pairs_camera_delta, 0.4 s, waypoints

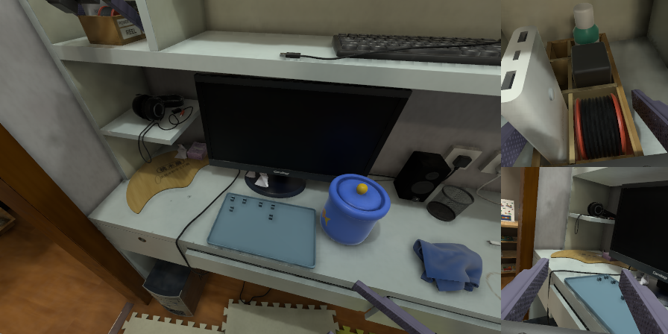R 167 248 349, -72 -47 52, 70 -48 53, 93. L -343 -378 543, 20 -11 97, 97 16 -18, 122. Base. Head 14 42. Camera 606, 0 -74 -67

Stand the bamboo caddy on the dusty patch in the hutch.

R: position x=+0 y=+0 z=+0 rotation rx=+0.1 ry=-0.1 rz=+0.1 | L: position x=-11 y=+27 z=-39 rotation rx=-0.1 ry=+0.0 rz=+0.0
